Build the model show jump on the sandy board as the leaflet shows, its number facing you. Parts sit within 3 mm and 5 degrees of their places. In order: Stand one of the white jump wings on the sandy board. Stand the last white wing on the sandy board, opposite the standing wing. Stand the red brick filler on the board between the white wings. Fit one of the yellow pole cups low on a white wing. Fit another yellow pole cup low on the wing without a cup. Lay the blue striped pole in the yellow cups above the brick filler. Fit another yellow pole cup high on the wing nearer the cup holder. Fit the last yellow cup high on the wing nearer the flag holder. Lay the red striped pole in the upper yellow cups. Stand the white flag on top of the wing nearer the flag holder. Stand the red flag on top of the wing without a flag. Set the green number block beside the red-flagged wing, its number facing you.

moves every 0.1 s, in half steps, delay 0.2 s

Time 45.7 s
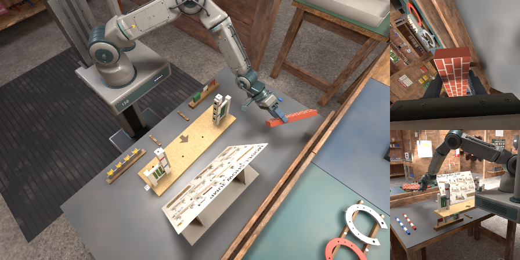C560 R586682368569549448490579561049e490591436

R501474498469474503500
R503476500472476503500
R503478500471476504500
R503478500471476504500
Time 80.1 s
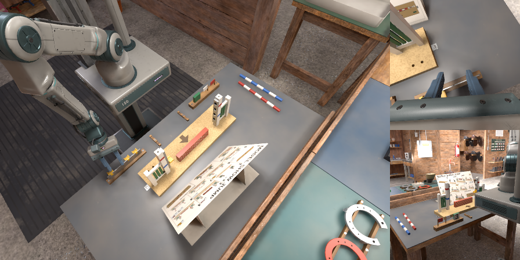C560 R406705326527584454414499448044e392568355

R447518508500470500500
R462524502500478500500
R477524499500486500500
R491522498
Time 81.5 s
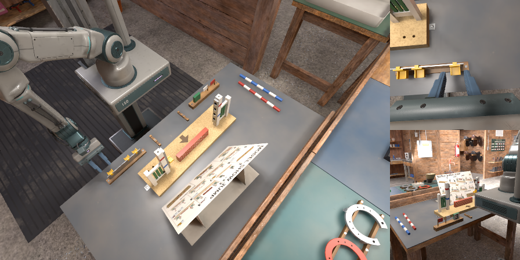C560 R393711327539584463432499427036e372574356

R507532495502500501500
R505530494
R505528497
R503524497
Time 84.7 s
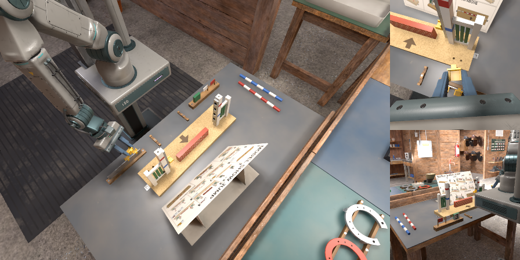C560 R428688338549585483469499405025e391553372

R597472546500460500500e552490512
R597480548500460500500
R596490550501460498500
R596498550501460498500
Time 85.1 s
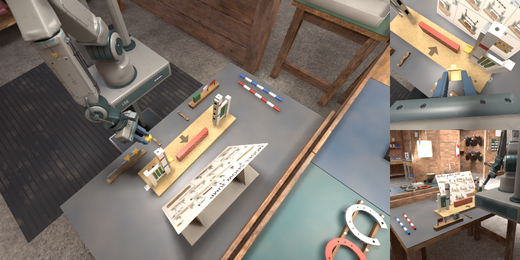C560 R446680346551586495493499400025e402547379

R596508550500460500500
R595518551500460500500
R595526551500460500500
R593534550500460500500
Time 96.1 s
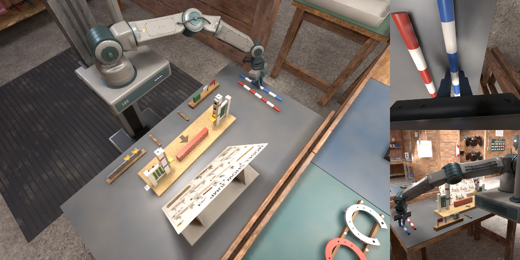C560 R586728454527593475569499572015e488637470

R482468480501508498500
R469464465503514497500
R455462445501520496500
R444460429501526496500
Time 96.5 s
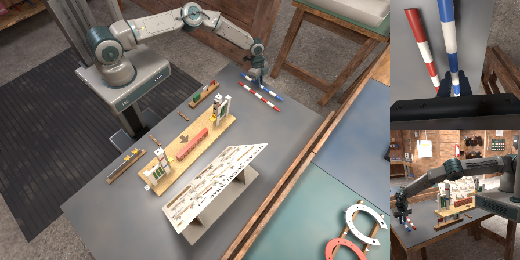C560 R584723451527593475571499570015e487632472

R438460418499532494500e494438498
R433462414501534493500
R429460416501532493500
R428458418501532496500
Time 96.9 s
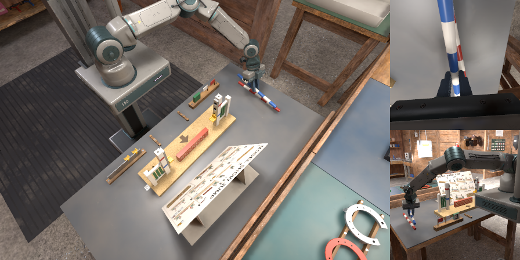C560 R573715437525592471583495555015e484618476

R429456419501532496500
R431454420499532494500
R434446423499530494500
R438438427499530494500
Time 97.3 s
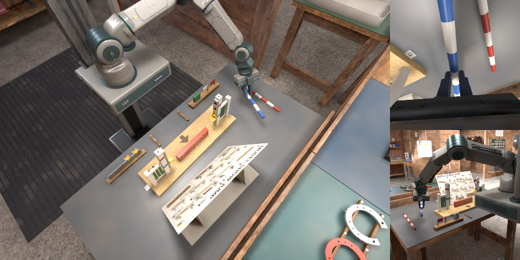C560 R559707420522592467593490535015e481605476

R446432427499528494500
R449428430499528494500
R452422432499526494500e495454468
R452416438501526496500
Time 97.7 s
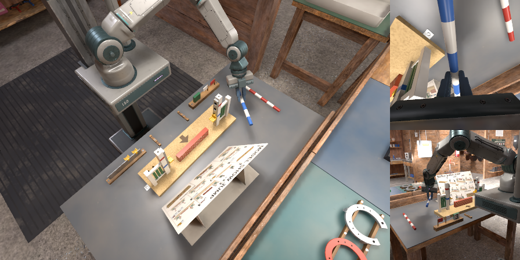C560 R549696406519591463597487518015e477594475

R451414442501526496500
R448416447499528494500
R440420454498528493500
R430426459498530493500
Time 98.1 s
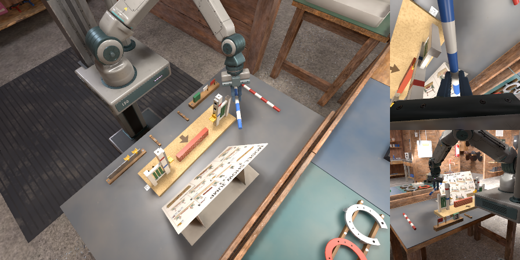C560 R540679393515591461599483500015e473583471

R418438464499532494500
R407456471499534494500
R401480473499534494500
R397502471498534493500e498492493
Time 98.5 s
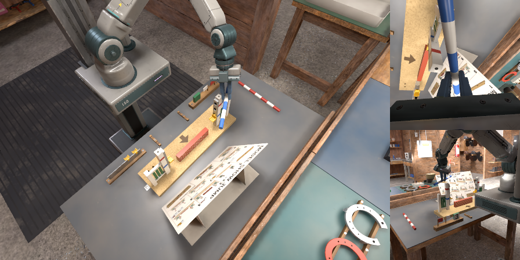C560 R524663383510590457595478476015e466575473

R402526469497532495500e513500484
R408548467497530495500
R417566463498530496500
R424576461499528494500
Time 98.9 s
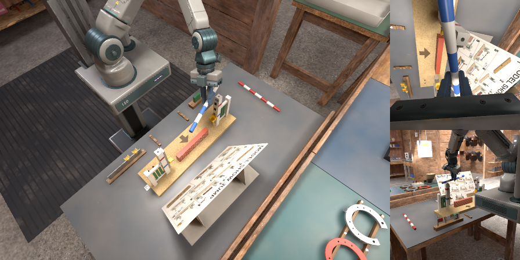C560 R506664377505589455587474458015e462571474

R432580463499524494500
R441578465498522496500
R454572471498518496500
R469560475500512497500
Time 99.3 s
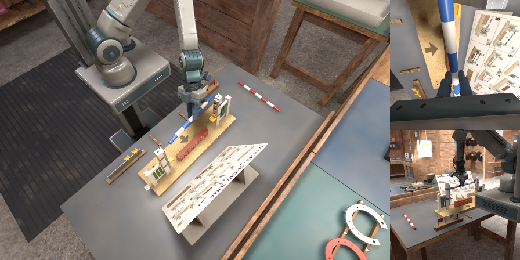C560 R491678369499589454576471442015e469572466

R485544480501508498500
R496528486
R502516494
R501506498
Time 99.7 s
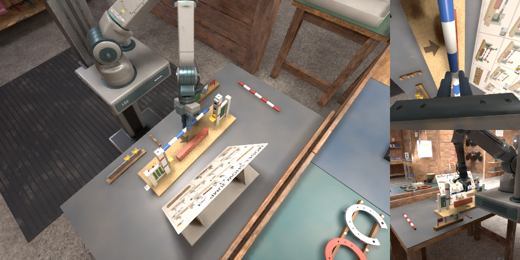C560 R485691363496589454569469435015e476573452

hold
hold
hold
hold
hold
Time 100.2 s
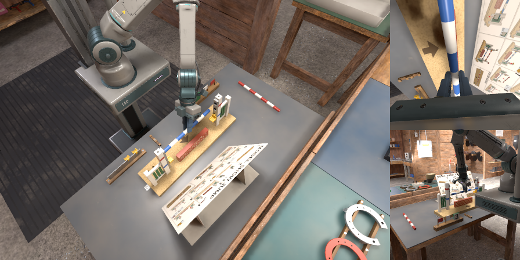C560 R485692363496589454569469435015e478574450

R497502503
hold
hold
R497502500
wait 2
R504504495
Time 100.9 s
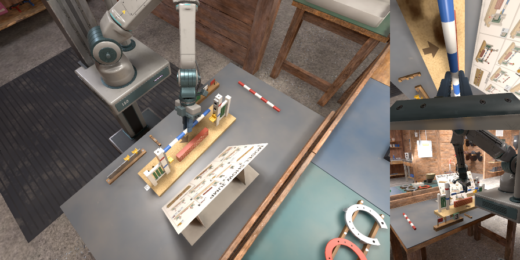C560 R485692363496589454569469435015e478574450

R509508489
R517512483
R522514479
R517520483
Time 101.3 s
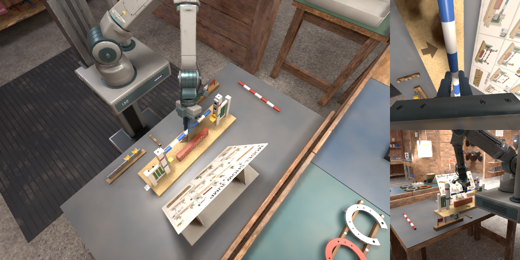C560 R486693362496589454569469435015e479576449

R508526491
R501528498
R499526502
R499520502
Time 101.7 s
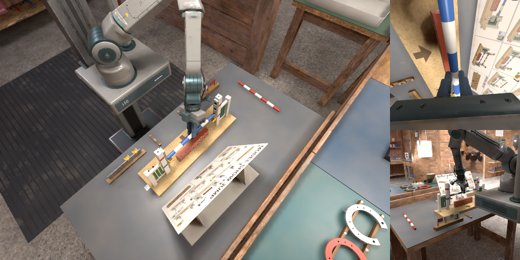C560 R490696358496589454569469435015e482580447

R497514500
hold
R496504502
hold
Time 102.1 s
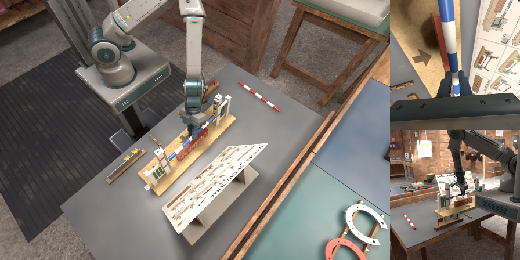C560 R490700358496589454569469435015e484581443

hold
hold
hold
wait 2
R497502500498500499526
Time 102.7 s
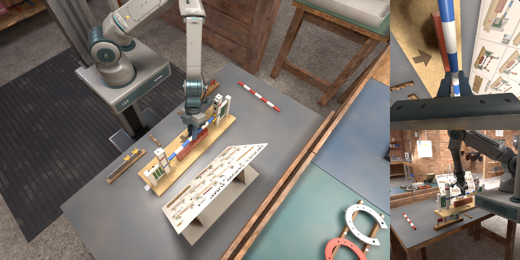C560 R490701358496589454569469435015e484581443

hold
hold
hold
R496500502
R496494505
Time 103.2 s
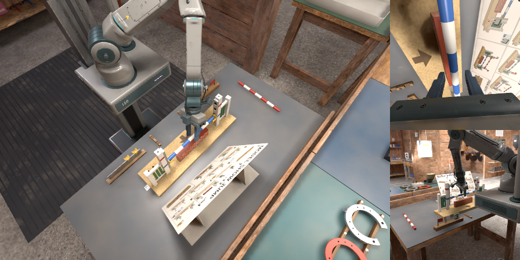C560 R490701358496588453569469435041e484581443

R497486510501500498500
R496476515
R491474514501504496500
R484476510502510491500
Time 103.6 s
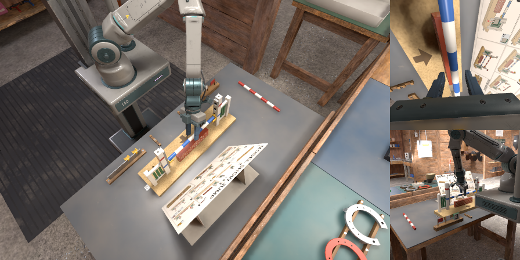C560 R490699359496589454569469435041e483580445

R473486501506518487500e489470460
R461498491507524482500e482452408
R456510487507524482500e479452387
R461510491506520487500e484472409
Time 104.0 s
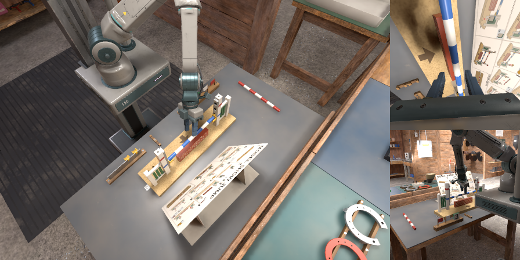C560 R488694361498590456563467430041e479574445

R468510495504516488500e508508468
R473508496503512490500e524526502
R472508493502514488500e527530501
R466508488505520484500e523526485
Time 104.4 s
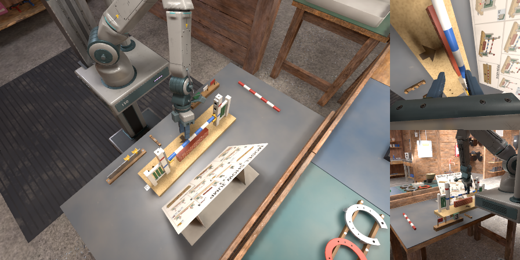C560 R481695358501592460548464420041e474566430

R456510485506526479500
R451512481508530478500
R450512480507532475500
R451512475507532475500
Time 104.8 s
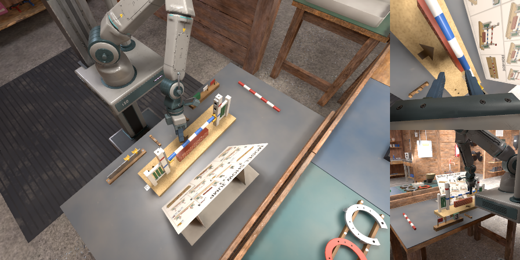C560 R476696356506592462533462414041e479572433

R453514475507530475500
R455516473509530476500
R456516472509530476500e504520413
R459516472509532476500e498520413
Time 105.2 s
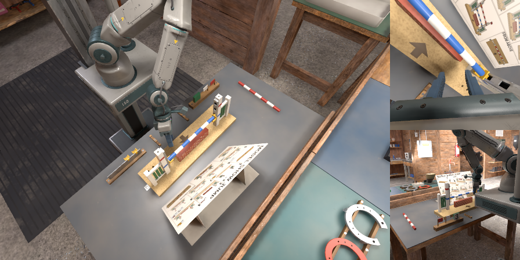C560 R466698350514592465507463407041e482575423

R459516472509532476500e492520411
R460516473507530475500
R460514473507530475500
R459514474507530475500
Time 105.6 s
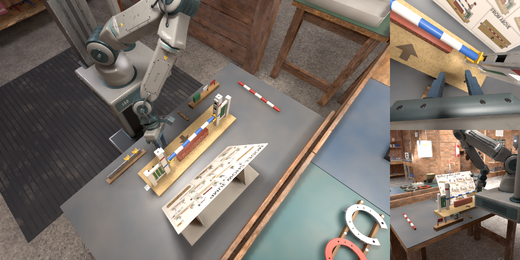C560 R459701345521592466484469406041e482579406

R458512476509530476500
R455510479509532476500e468516422
R455508482507530475500e465516425
R457512483507528475500e465520425
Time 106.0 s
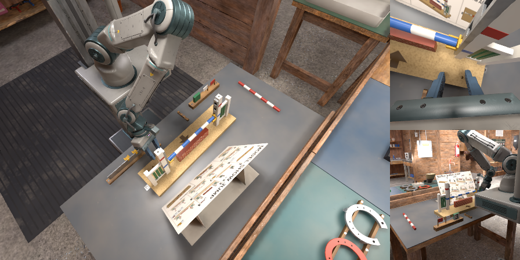C560 R450703338530589466457481412041e477582389

R461514484508526478500e466522434
R470518486507522482500
R479522491504516488500
R489522494502508494500
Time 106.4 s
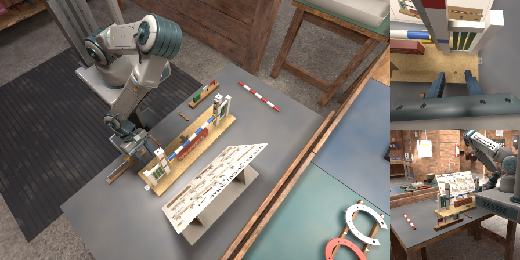C560 R442705334537585464438494422041e469585373

R495518496
R500512500500500500500
R499506502
hold
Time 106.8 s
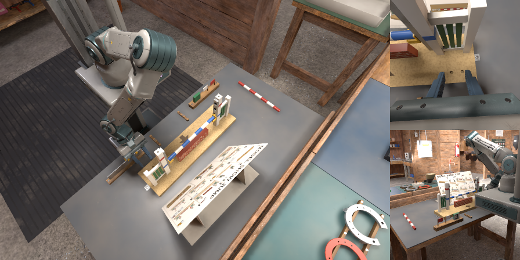C560 R439709332540584463432500427041e466590367

hold
B497500500
B485500500
B469500500
B454500500
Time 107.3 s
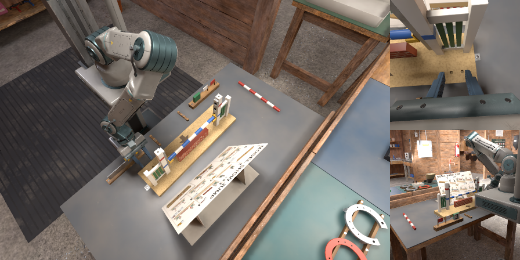C560 R439710332539584463432499427041e466590367

B446500501
B445500501
B453500501
B468500500
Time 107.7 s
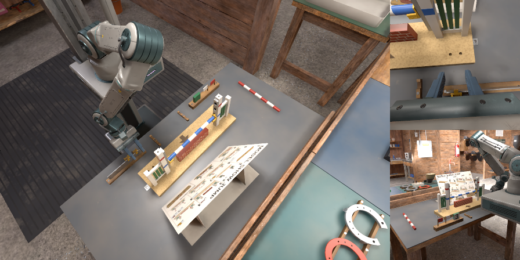C560 R428710343539584463432499427041e455590378

B486500500
hold
hold
hold
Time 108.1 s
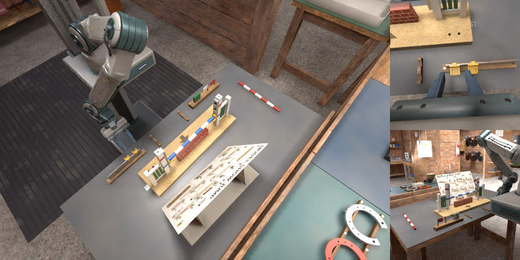C560 R418710353539584463432499427041e445590387

hold
hold
hold
hold
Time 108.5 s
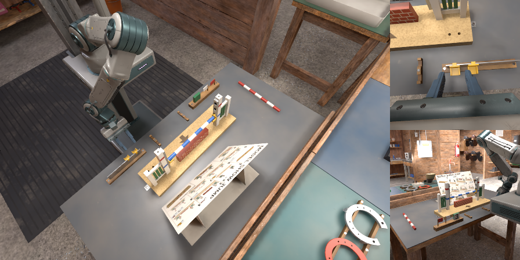C560 R418710353539584463432499427041e445590388

hold
R500506500500500500496
R501514498
R504524498
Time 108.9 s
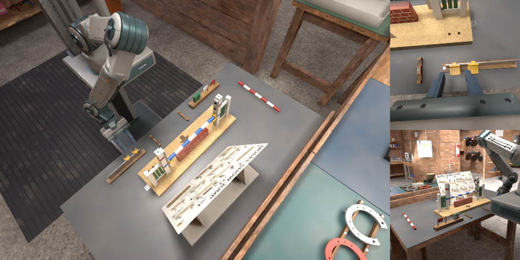C560 R418710353539584463432499427041e445590388

R505532497503502500500
R505536497
R505536494
R504532495
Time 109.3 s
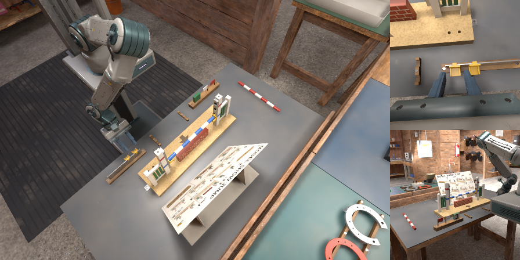C560 R419714352539584463432500427037e446594386

R504526495e514528501
R503520497e513522503
R503514500
R499508502
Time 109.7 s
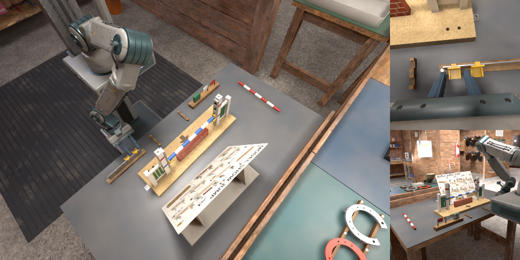C560 R420719351539585464431500427037e447600384

hold
hold
hold
hold
